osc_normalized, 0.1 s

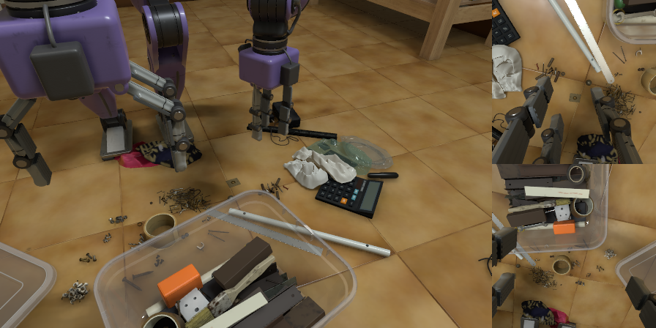R 686 -16 404, 0 0 -100, 0 -100 0, 128. L 460 263 258, 1 -3 -100, 47 -88 3, 44. Camera 992 39 628, -73 24 -64, 33 94 -2

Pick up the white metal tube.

[0.000, 0.000, 0.000, 0.000, 0.000, 0.000, -1.00, 0.008, -0.053, -0.127, 0.008, -0.001, 0.089, 0.32]
